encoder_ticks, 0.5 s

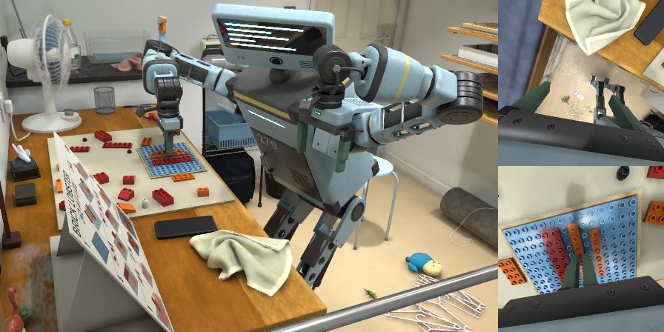R joints 146 51 -108 128 -75 83 -92, 392 -209 37, 0 0 -100, -26 -97 0, 9. L joints 37 121 22 116 131 -100 34, 332 385 228, 0 0 -100, 0 -100 0, 110. Torso joints 379. Base. Camera 1057 1035 645, -57 -71 -42, -79 61 5
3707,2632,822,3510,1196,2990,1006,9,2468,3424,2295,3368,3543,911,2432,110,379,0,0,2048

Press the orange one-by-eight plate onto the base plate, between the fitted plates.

3688,2630,813,3512,1173,2979,1011,0,2463,3427,2297,3364,3544,912,2430,110,379,0,0,2048
